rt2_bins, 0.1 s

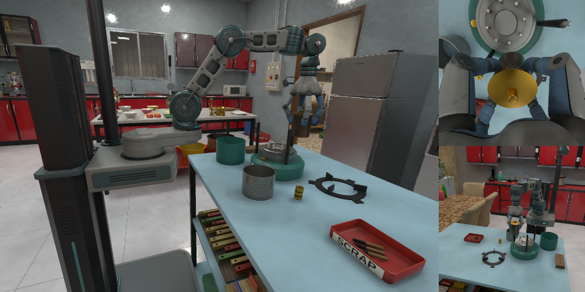R 645 -117 245, 1 0 -100, 87 -49 1, 61, tips 0 -39 157, 41 0 157, 0 41 157, -39 0 157. Base. Camera 72 -758 374, 33 90 -29, 94 -34 2

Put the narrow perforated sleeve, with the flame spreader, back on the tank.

0 121 142 130 128 128 128 181 128 128 128 128 128 128 128 128 128 128 128 128 128 128 128
